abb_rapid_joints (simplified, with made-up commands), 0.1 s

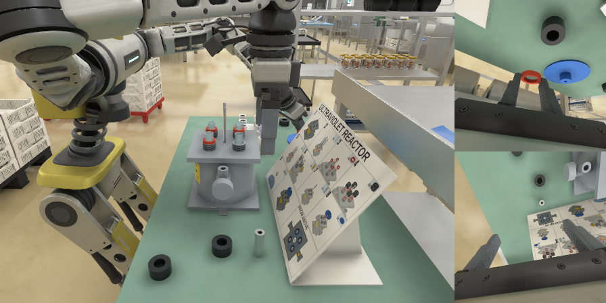R joints 138 57 -125 100 -65 94 -144, 420 -309 332, 0 0 -100, 0 100 0, 110. L joints 99 26 -122 85 -118 60 95, 604 188 128, 53 22 -82, -38 92 0, 32. Torso joints 377. Base. Camera 370 -763 523, -2 89 -45, 100 3 1
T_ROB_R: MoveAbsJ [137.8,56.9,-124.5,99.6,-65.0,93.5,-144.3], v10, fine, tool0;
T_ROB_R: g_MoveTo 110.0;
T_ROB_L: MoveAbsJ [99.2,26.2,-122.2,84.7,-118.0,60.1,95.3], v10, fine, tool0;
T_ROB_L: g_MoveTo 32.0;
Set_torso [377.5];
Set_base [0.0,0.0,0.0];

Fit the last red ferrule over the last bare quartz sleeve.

T_ROB_R: MoveAbsJ [137.8,56.9,-124.6,99.6,-65.0,93.5,-144.3], v10, fine, tool0;
T_ROB_L: MoveAbsJ [105.2,28.9,-120.2,97.4,-116.4,68.1,100.6], v600, fine, tool0;
T_ROB_L: g_MoveTo 0.0;
Set_base [-0.1,0.0,0.0];
